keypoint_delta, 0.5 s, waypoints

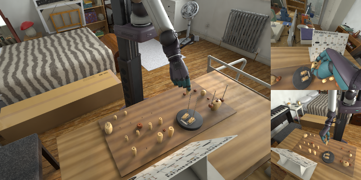R 201 465 552, 36 93 -3, -8 -1 -100, 7, tips 15 31 124, 15 62 125, 7 45 63, -10 43 56, -22 42 50. Base. Camera 721, -5 64 76, 100 8 0

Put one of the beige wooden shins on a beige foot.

R523504516501499496503500511t501510497i501490497m500499501r500500500l501499501 B500500500
